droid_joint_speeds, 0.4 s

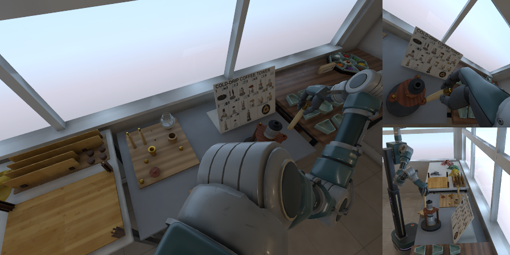R joints -40 24 110 92 56 -90 -30, -85 -679 360, 0 0 -100, 58 -82 0, 12, tips 15 33 124, 24 59 126, 6 61 125, -10 43 56, -22 42 51. Torso joints 850. Base. Head -61 53. Camera 82 -71 844, 29 -53 -80, -88 -48 0

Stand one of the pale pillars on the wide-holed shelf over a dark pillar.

[0.07, -0.08, -0.07, -0.09, -0.03, 0.14, -0.11, 1.00, 0.000, 0.000, 0.000, 0.000, 0.000, 0.000, 0.000, 0.000, 0.000, 0.000, 0.000, 0.000, 0.000, 0.000, 0.000, 0.000, 0.000, 0.000, 0.000, 0.00, 0.00]
